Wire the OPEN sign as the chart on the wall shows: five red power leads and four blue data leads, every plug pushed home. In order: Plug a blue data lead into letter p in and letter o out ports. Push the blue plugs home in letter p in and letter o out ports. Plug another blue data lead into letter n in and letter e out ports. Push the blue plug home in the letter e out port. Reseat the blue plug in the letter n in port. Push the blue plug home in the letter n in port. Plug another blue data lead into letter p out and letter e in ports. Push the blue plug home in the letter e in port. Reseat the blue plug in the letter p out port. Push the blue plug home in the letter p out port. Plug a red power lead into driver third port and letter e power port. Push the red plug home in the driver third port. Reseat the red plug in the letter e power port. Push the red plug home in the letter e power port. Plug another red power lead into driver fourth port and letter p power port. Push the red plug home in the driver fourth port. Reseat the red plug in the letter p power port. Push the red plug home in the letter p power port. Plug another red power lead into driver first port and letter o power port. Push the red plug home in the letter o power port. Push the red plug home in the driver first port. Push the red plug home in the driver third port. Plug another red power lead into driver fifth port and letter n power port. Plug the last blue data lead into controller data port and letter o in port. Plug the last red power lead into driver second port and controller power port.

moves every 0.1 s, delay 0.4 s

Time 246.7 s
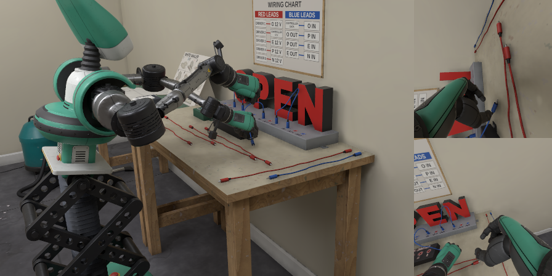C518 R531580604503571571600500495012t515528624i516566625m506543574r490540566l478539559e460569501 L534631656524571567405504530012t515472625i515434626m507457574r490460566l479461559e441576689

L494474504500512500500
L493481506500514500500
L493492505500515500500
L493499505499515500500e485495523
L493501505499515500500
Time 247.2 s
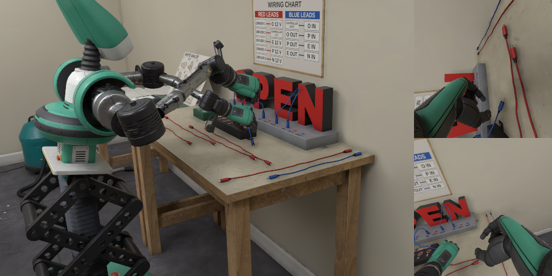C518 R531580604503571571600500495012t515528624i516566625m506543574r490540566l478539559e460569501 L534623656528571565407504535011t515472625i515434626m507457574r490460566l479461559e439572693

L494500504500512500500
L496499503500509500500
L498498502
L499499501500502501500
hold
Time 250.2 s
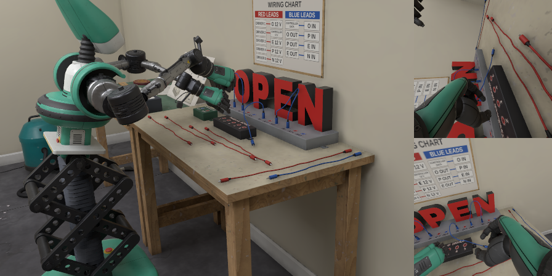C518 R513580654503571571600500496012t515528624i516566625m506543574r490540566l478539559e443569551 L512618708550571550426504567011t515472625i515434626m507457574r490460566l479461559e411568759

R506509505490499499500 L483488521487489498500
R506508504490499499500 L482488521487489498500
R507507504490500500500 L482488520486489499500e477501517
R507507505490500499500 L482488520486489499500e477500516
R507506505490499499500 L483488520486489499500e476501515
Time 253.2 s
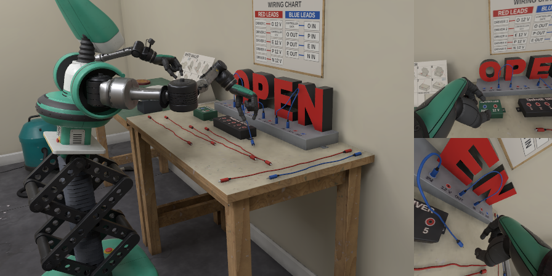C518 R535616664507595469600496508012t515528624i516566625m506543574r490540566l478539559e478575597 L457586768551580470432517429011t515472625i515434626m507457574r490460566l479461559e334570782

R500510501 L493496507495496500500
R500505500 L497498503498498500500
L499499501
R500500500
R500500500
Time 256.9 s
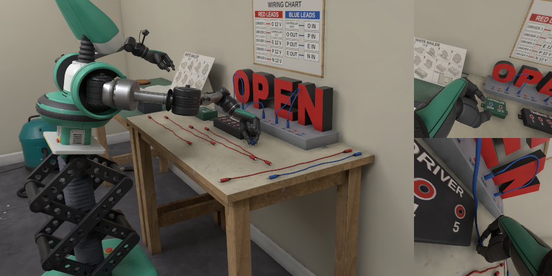C518 R538639664506587451600495504000t515537624i516559625m506544569r490540561l479539555e479583608 L448580778560571463447500415011t515472625i515434626m507457574r490460566l479461559e323569778

R500494502502501500500m500500497r500501498
R499483506505503498500
R498474512509505496500m500501498r500501499l500501499
R498469519513506495500
R497470523515507495500
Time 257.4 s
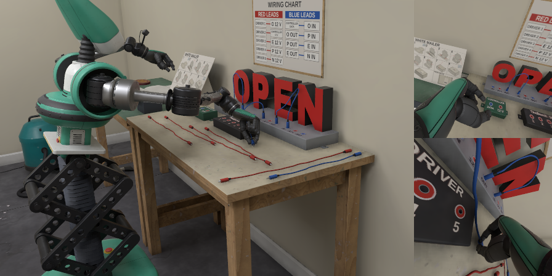C518 R538639664506587451600495504000t515537624i516559625m506544565r490541558l479540552e479583608 L448580778560571463447500415011t515472625i515434626m507457574r490460566l479461559e323569778

R497474525516508494500r499502499l500501500
R497478527516508494500e501495509
R496480527516507494500e501495510
R496481526516507494500
R496483526516507494500
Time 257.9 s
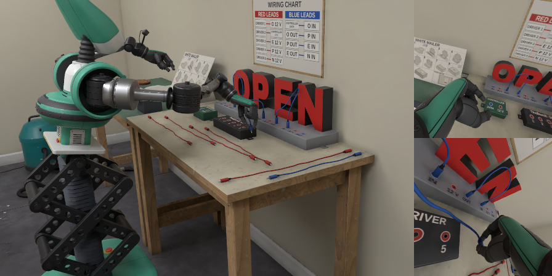C518 R537625674509595470599488491000t515537624i516559625m506545563r490542556l478541551e480580609 L448580778560571463447500415011t515472625i515434626m507457574r490460566l479461559e323569778

R497485526516508494500
R497487527516508494500
R497488526516508494500
R497489526516507494500
R497490527516507493500e498501515
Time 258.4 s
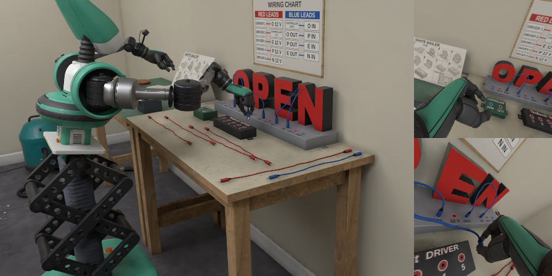C518 R535615689518598497594482473000t515537624i516559625m506545563r490543556l478542551e480579614 L448580778560571463447500415011t515472625i515434626m507457574r490460566l479461559e323570778

R497491528516508493500
R497492529516508494500
R498495529515507494500
R500496530515507494500
R500499531516507494500
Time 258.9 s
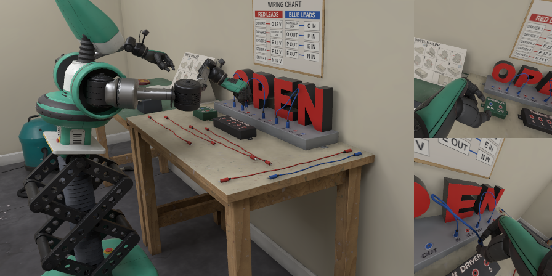C518 R535609705531592523587482454000t515537624i516559625m506545563r490543556l478542551e479581622 L448580778560571463447500415011t515472625i515434626m507457574r490460566l479461559e323569778

R501503528515507494500
R503506522511505495500
R503507515507503497500e496502512
R502505508504502498500
R502503503502501499500
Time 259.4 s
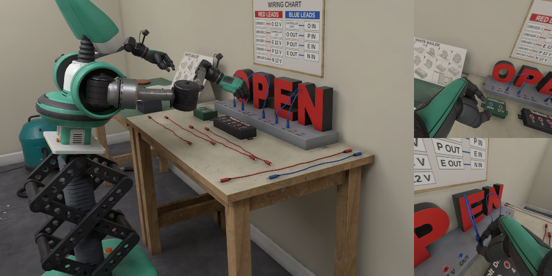C518 R535606723545578543578489438000t515537624i516559625m506545563r490543556l478542551e477584634 L448580778560571463447500415011t515472625i515434626m507457574r490460566l479461559e323569778

hold
hold
hold
R507506506501500503500
R514513512502500506500
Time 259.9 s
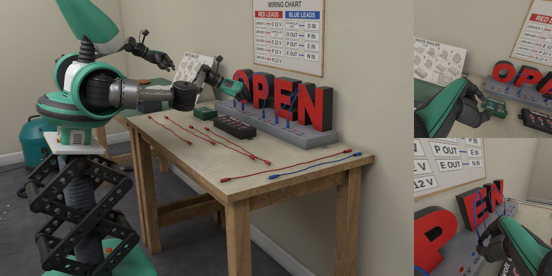C518 R537609729551572547574492433000t515537624i516559625m506545563r490543556l478542551e474585641 L448580778560571463447500415011t515472625i515434626m507457574r490460566l479461559e324570778

R517521515502500507500
R516525514502500506500
R510522509501500504500
R504516504501500502500
R501510501
R501505499
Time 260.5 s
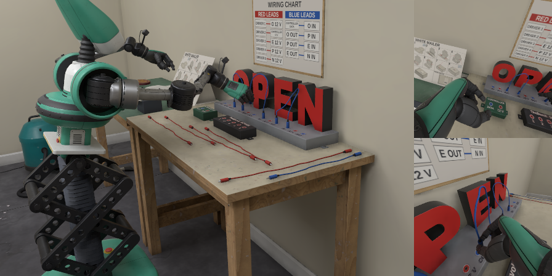C518 R542614733546574549574499433000t515537624i516559625m506545563r490543556l478542551e471586647 L448580778560571463447500415011t515472625i515434626m507457574r490460566l479461559e323570778

hold
R500500500
hold
hold
R500500499499501501500
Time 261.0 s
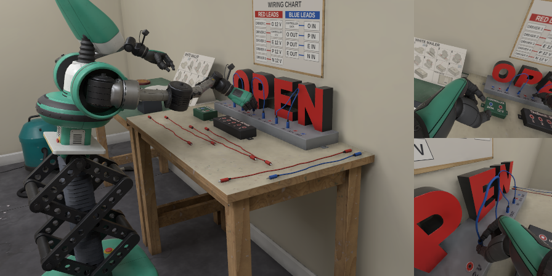C518 R545622736543575550574503433000t515537624i516559625m506545563r490543556l478542551e468588652 L448580778560571463447500415011t515472625i515434626m507457574r490460566l479461559e323570778

R501502498t502513496i502487495
R501503499
R500504499
R499504500
R500505500
R500504500
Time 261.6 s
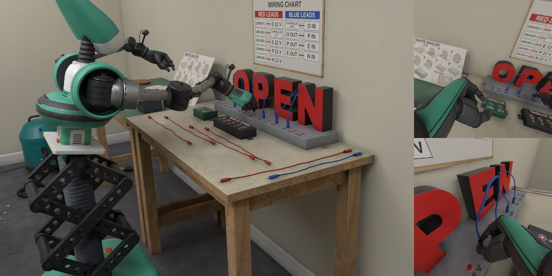C518 R545623735542576549573503432000t515537624i516559625m506545563r490543556l478542551e468588653 L448580778560571463447500415011t515472625i515434626m507457574r490460566l479461559e323570778

hold
hold
hold
R500504500
R500505500
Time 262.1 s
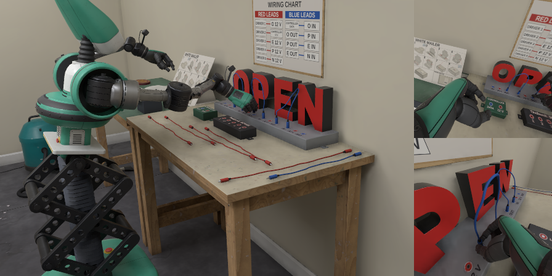C518 R545624735543576549573503432000t517536624i516558625m506545563r490543556l478542551e468588653 L448580778560571463447500415011t515472625i515434626m507457574r490460566l479461559e323570778

R500507500
R500507500
hold
hold
Rt498514495i502489496
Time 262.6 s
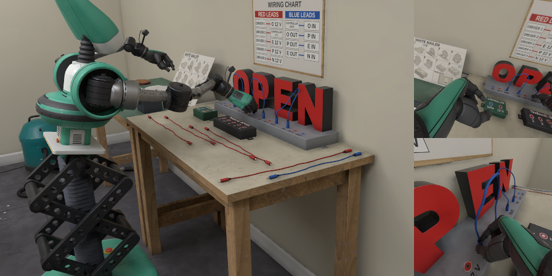C518 R545625735543576549573503432000t517536624i516558625m506545563r490543556l478542551e468589653 L448580778560571463447500415011t515472625i515434626m507457574r490460566l479461559e323570778

hold
Rt498510496i501492497
R500502500t499503499i500497499
R500500500t500499500i499500500
R500500500t500499500i500501500
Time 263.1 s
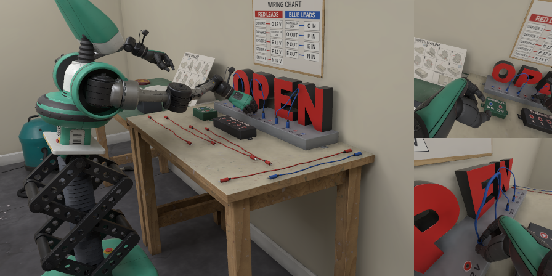C518 R545626735543576550573503432000t517536624i516558625m506545563r490543556l478542551e468589652 L448580778560571463447500415011t515472625i515434626m507457574r490460566l479461559e323570778

R500499500t500498500i500502500
R499496499501500498500t500498500i500502500
R499492499502500497500t501498500i500502500
R499491499502500496500
R499490499502500495500t499498500m500499505r500498504l501498503e504497493
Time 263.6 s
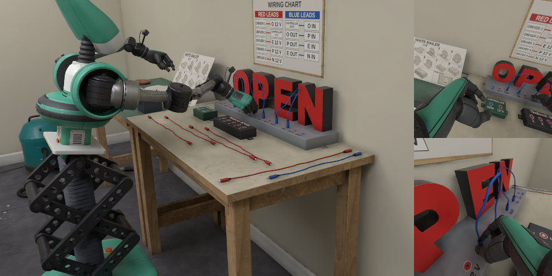C518 R545626735542576549573503432003t517534624i516560625m506545562r490543556l478542551e468589652 L448580778560571463447500415011t515472625i515434626m507457574r490460566l479461559e323570778

R499494499t498498500m500499504r500499503l500499503
R500496500i500501501m500499508r500498507l500499504
Rt498499500i499501501m500500505r500500504l500499502
R500499500m500500503r500500504l501498504
R500500499500500499500m500500502r500500502
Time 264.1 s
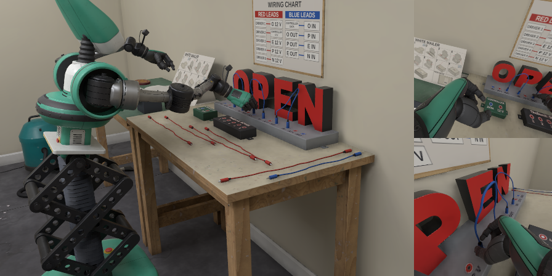C518 R544621735547571551574500432007t517531624i516562625m506544565r490542558l478541553e469589649 L448580778560571463447500415011t515472625i515434626m507457574r490460566l479461559e323569778

Rm500500502r500500502l501499503
Rm500500502r500500502
Rt500503500i501495500m500500503r500499502l500500502
R501499501501500500500t500505500i501493500
Rt500505500i501493500
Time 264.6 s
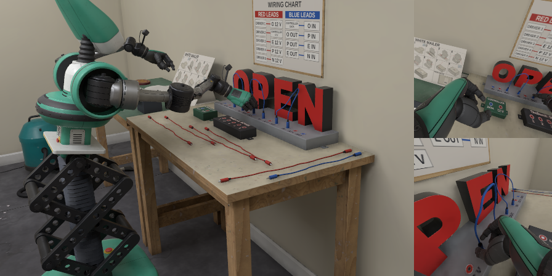C518 R544621735548571551573499432008t515530624i515563626m506543571r490541564l478539558e470589649 L448580778560571463447500415011t515472625i515434626m507457574r490460566l479461559e323569778

Rt500505500i501493500
R500500500t500504500i501493499
Rt500504500
Rt500504499i501494498
Rt501511496i502487495m500500498r500500498l501501498
Rt501517494i503481493m500500497r500500497
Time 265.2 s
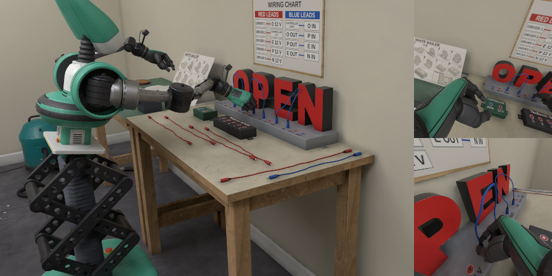C518 R545621735548571552573500432000t515535624i516556626m506543574r490540566l478539560e470589649 L448580778560571463447500415011t515472625i515434626m507457574r490460566l479461559e323569778

Rt502518493i504480492m500500497l501501497
Rm500500497r500500497l501500497
Rm500500497r500500497
Ri504481492m500500497r500500497l500500498
Rm500500497r500500497l500500498
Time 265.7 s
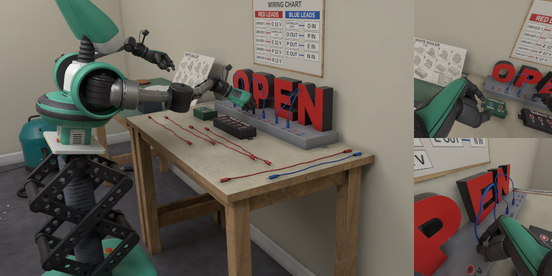C518 R545621735548571552573500432000t515537624i517553626m506543573r490540565l479539558e469589649 L448580778560571463447500415011t515472625i515434626m507457574r490460566l479461559e323569778

R500501500
R501502500m500500497r500501497l500501498
R501505500
R501507500500499501500m500500497r500501498l500501498
R501509500
R501512499
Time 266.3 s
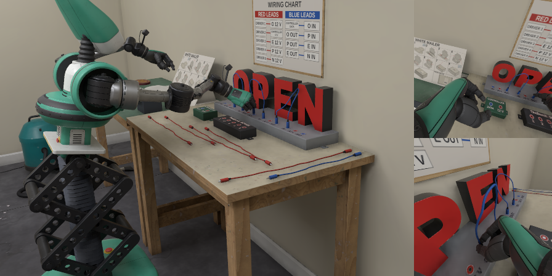C518 R545621735548570552574500432000t515536624i516552626m506543567r490540559l479540554e469589649 L448580778560571463447500415011t515472625i515434626m507457574r490460566l479461559e323569778

R501513499m500501499r500501499l500501499
R501514500
R501514500
R500511501m500501499r500501499
hold
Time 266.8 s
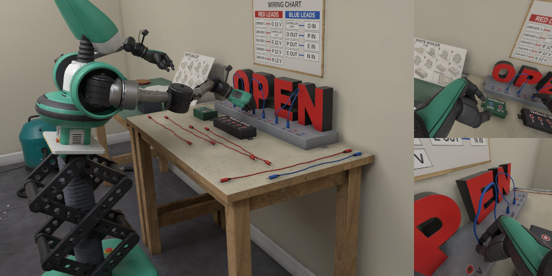C518 R545622735548570553574500433000t517536624i516552626m506544564r490541557l478541552e469589649 L448580778560571463447500415011t515472625i515434626m507457574r490460566l479461559e323569778

hold
R500505501r499501500
R500499500t499512496i502489496m500499503r500500502l500499501
R500499500t499501499i500502499m500499506r500498506l500499502
R499499500t499493500i499513500m500499510r500498508l501498507
R496496496t499492500i498515500m500499509
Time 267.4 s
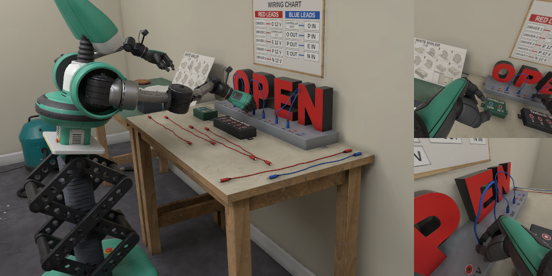C518 R545623735548570553574500433000t517536624i516552626m506545562r490542556l478542551e469590649 L448580778560571463447500415011t515472625i515434626m507457574r490460566l479461559e323569778

R492492491t499492500i499512499m500499504r500500504
R487491483t499496500i499504500m500500502r500500502l500499502
R482492478t500499500r500500502l500500501e513502470
R481489478l500500501e512499471
R483486481i500499500
